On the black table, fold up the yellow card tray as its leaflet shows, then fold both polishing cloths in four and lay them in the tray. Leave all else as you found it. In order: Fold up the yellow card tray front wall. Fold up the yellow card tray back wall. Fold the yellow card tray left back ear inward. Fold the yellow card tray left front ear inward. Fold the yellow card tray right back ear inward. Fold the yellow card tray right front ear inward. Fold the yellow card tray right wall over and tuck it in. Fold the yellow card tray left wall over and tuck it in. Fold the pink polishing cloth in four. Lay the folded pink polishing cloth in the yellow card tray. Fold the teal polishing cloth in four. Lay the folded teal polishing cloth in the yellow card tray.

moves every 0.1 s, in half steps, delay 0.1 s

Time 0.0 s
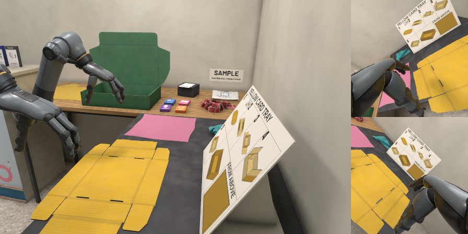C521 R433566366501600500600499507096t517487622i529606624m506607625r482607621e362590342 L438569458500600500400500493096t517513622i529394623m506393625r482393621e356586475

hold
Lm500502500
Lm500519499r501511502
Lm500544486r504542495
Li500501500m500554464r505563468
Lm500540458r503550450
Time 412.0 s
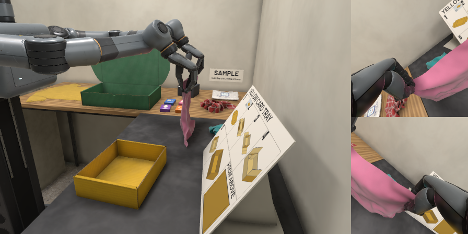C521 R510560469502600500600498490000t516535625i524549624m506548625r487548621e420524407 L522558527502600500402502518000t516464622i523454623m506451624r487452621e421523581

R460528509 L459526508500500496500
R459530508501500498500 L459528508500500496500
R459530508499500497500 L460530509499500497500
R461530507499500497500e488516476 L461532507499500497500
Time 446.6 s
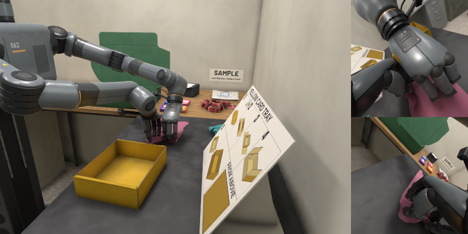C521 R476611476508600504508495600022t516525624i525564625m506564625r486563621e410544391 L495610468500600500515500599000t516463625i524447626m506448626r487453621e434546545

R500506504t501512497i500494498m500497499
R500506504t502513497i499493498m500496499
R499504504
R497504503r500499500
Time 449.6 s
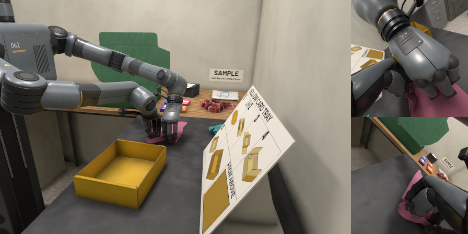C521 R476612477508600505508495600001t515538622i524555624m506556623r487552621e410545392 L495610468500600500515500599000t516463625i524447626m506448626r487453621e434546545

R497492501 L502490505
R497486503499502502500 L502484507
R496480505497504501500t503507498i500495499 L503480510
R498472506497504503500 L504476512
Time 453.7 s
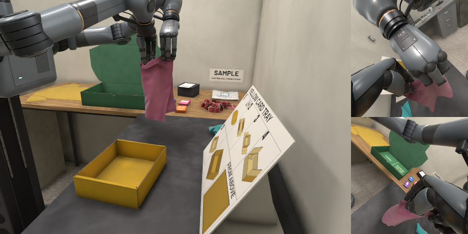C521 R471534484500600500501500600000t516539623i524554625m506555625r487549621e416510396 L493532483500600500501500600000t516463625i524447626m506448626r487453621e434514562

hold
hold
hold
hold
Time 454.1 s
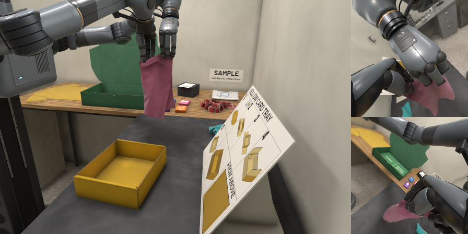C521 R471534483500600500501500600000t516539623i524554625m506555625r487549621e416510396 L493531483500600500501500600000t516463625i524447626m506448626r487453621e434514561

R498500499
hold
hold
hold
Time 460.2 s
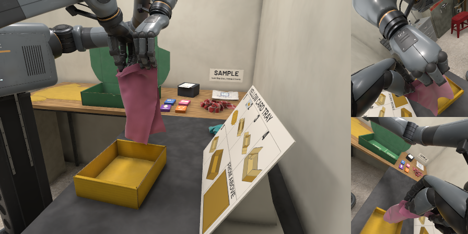C521 R461534433500600500538500592000t515539623i524554625m506555625r487549621e378510372 L482531424500600500539500592000t516463625i524447626m506448626r487453621e456514519

hold
hold
R499500497 L498500499
R495500490 L495500490
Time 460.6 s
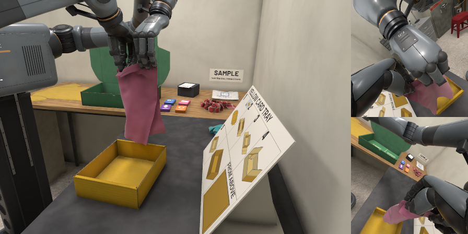C521 R461534433500600500538500592000t515539623i524554625m506555625r487549621e378510372 L481531424500600500539500592000t516463625i524447626m506448626r487453621e456514519

R493500480 L493500480498498499500
R489498472498500499500 L489500472
R489498468497498501500 L488502470
R487498465 L489502468499498502500
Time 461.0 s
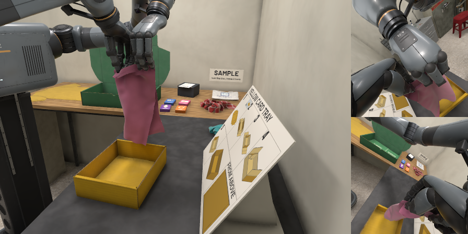C521 R459534428500600499537501593000t515539623i524554625m506555625r487549621e376510370 L479531419500600499538501593000t516463625i524447626m506448626r487453621e456514516

R488500463 L489502468497498501500
R486500463497498501500 L487502465497498501500
R485500460 L484502462497498501500
R486500458497498501500 L485502460
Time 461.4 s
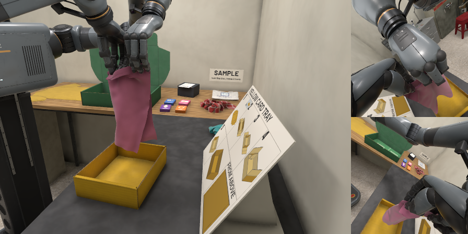C521 R457534420499600498536502593000t516539623i524554625m506555625r487549621e372511367 L477532411499600498536502593000t516463625i524447626m506448626r487453621e456514510

R484500458497496501500 L486504458496498499500
R485500456497498501500e480494486 L485504456496496500500
R483502453497498501500 L485504456
R483502453497498501500 L485504454497498501500
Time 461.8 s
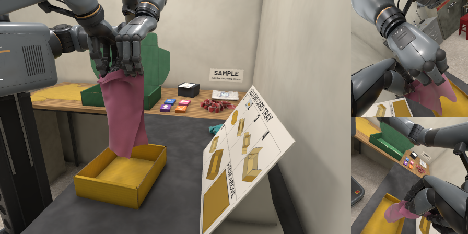C521 R453534410499600496534504594000t516539623i524554625m506555625r487549621e368511364 L474533402498600496534504594000t516463625i524447626m506448626r487453621e455514504

R484502451497498503500 L483504453496498500500
R483502449495498502500 L484506451496496500500
R484502447495498502500 L485506449496496500500e490494469
R482502446495496502500 L484506447495498502500
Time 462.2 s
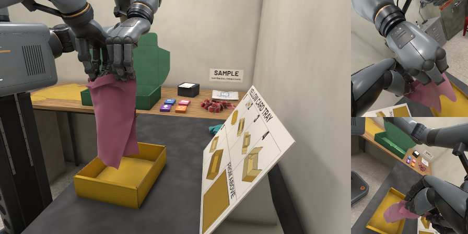C521 R450535399497600493533507594000t516539623i524554625m506555625r487549621e364511361 L470534391498600493532507594000t516463625i524447626m506448626r487453621e453514496

R481502442495496502500 L482506444493498502500
R481504442495498502500 L482508444493498502500
R482504440493498502500 L482508444493496502500
R481506442493498502500 L482510444493496502500
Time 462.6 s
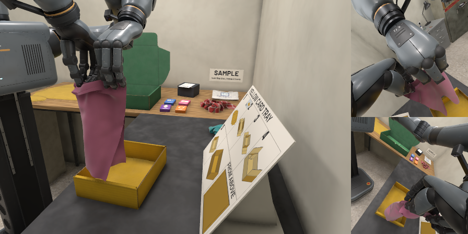C521 R446535386496599489531511595000t516539623i524554625m506555625r487549621e360511359 L466536379496599489531512595000t516463625i524447626m506448626r487453621e450514487

R482508446495498502500 L482510446494498500500
R483510449495498502500 L484512451496498500500
R485514454495498502500 L485516454496498500500
R486524458496500500500 L488526457496500500500
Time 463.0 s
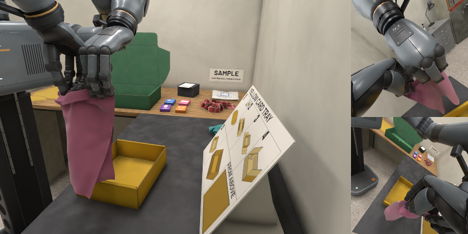C521 R442538375495599485529515595000t516539623i524554625m506555625r487549621e357512358 L463538368495599486529515595000t516463625i524447626m506448626r487453621e445515478

R489536462496500500500e481506493 L490538460496500500500
R491546467 L491548467e482516474
R492552476 L494554476498500499500e490516488
R498554495 L498554495
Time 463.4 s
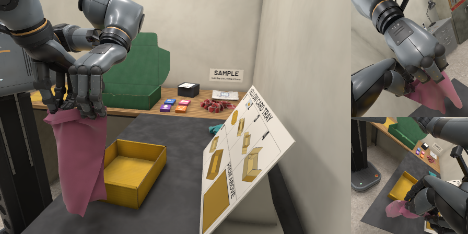C521 R440547368495599484529517594000t516539623i524554625m506555625r487549621e353514356 L461548361495599484529517594000t516463625i524447626m506448626r487453621e441518472

R502552511 L504552512
R509544527 L509542527
R511538538 L511538538
R512528543 L512530543
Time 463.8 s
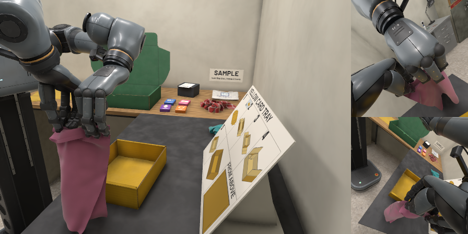C521 R442557372495599484529517594000t516539623i524554625m506555625r487549621e354519356 L462558365495599483529517594000t516463625i524447626m506448626r487453621e445524479

R511520545 L513522545
R512516547 L515518546
R514516548 L514516548
R515516546 L515514546
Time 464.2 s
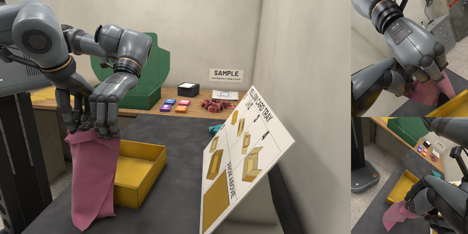C521 R444561381495599484529517594000t516539623i524554625m506555625r487549621e356520357 L465562374495598483529517594000t516463625i524447626m506448626r487453621e449528487

R514516544e513500505 L514514544
R511516538e514500508 L512516541e512508541
R509514538 L511516538
R510514536500500500500 L511514534
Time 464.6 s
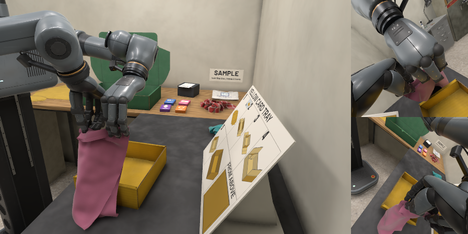C521 R447564390495599484529517594000t516539623i524554625m506555625r487549621e359521359 L468565383495598483529517594000t516463625i524447626m506448626r487453621e452532496

R509516533 L509518533
R510514531 L510514530
R508514529 L508512529
R507514526 L507512526
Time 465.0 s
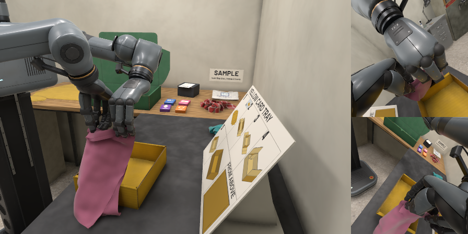C521 R449567397495598483529517594000t516539623i524554625m506555625r487549621e362523360 L470568390495598483529517594000t516463625i524447626m506448626r487453621e453533503

R506510524 L507510522
R503506514 L503506514
L500502504
hold
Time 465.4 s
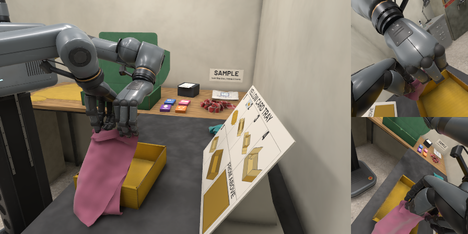C521 R450569401495598484529517594000t516539623i524554625m506555625r487549621e364524361 L471570394495598483529517594000t516463625i524447626m506448626r487453621e454535507

hold
hold
R502502507 L504502508
R506506513 L507504515
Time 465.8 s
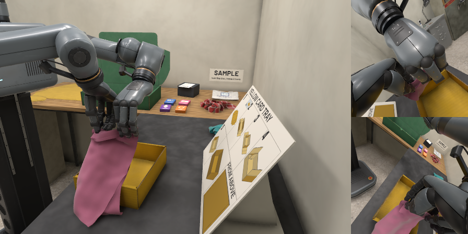C521 R450569401495599484529517594000t516539623i524554625m506555625r487549621e364525362 L471571394495599484529517594000t516463625i524447626m506448626r487453621e454535508

R508510518 L509508522
R509512522 L510510525
R508514524 L511512528
R510514525 L511510528
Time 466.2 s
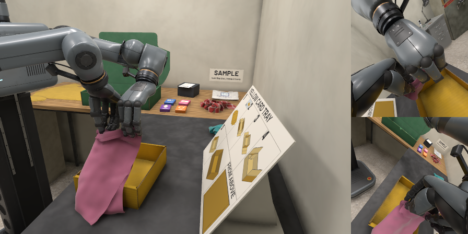C521 R452572405495599484529517594000t516539623i524554625m506555625r487549621e366526363 L473572398495598483529517594000t516463625i524447626m506448626r487453621e454536511

R511514528 L512512530
R510516530 L514512531e500498528
R511516528 L511514532
R510514530 L511512532
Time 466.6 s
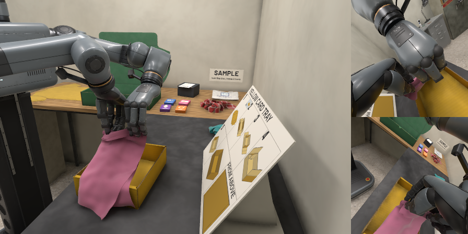C521 R455575411495599484529517594000t516539623i524554625m506555625r487549621e370527366 L476575406495598483529517594000t516463625i524447626m506448626r487453621e454537518

R510514530 L512512530
R511514528498500499500 L513512528
R510514525 L512512526
R509512522e510496508 L510510525
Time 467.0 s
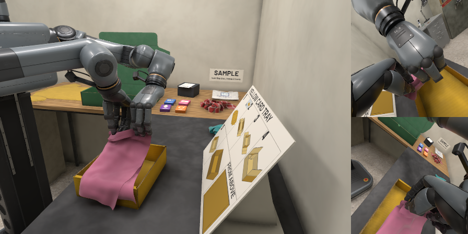C521 R457578417495598483529518594000t516539623i524554625m506555625r487549621e374529369 L478578412495598483529517594000t516463625i524447626m506448626r487453621e454538522

R507510520e508496507 L507508522
R504508517 L506506517
R503504510
L501502503
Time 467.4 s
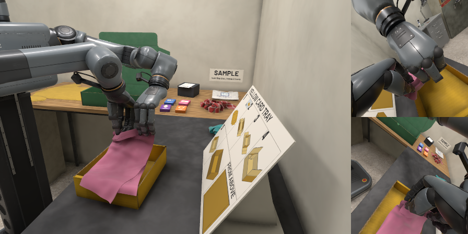C521 R459580421495598483529518594000t516539623i524554625m506555625r487549621e376529370 L480580415495598483529517594000t516463625i524447626m506448626r487453621e453539525

hold
hold
hold
hold
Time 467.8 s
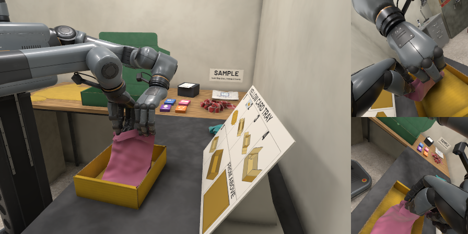C521 R459580420495598483529518594000t516539623i524554625m506555625r487549621e376529370 L480580415495598483529517594000t516463625i524447626m506448626r487453621e453539525

hold
L500500500
hold
R499500502 L501500503500498500500
R500504504500496500500 L501502509500496500500
R502508507500492500500 L503502516500492500500
